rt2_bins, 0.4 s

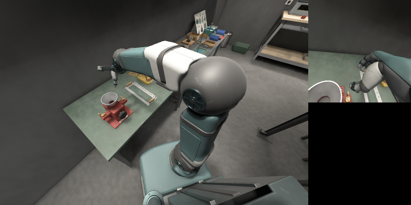R 535 262 235, -1 33 -94, 100 4 0, 49, tips 15 15 124, 21 79 125, 4 79 125. Base. Camera 12 154 648, 59 -15 -79, -25 -97 0

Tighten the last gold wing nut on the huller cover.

1 128 128 128 128 128 128 124 128 128 128 128 128 128 128 128 128 128 128 128
